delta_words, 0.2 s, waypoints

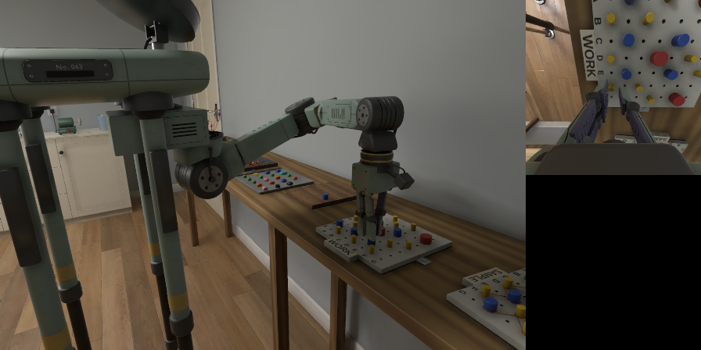R 225 312 628, 0 100 0, 89 0 45, 18. Base. Camera 383, -1 28 96, 100 4 0

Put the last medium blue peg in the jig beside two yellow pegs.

R left 9 up 21 away 72 tipaway 0 open 8 B500500500
